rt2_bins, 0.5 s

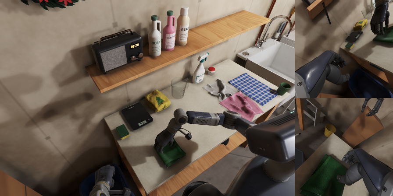R 442 84 92, 0 -6 -100, -1 100 -6, 49, tips 15 15 124, 21 79 125, 4 79 125, -13 79 122, -27 81 109. L 402 423 203, 16 -8 -98, -90 40 -18, 29, tips 15 -25 124, 21 -68 125, 4 -69 125, -13 -68 122, -27 -71 109. Base. Camera 37 403 1055, 61 -33 -72, -51 -86 -5

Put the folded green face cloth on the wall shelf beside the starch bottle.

0 127 140 108 122 128 128 117 128 128 128 128 128 128 128 128 128 128 128 128 128 129 128 128 128 128 128 128 128 178 128 128 128 128 128 128 128 128 128 128 128 128 128 128 128 128 128 128
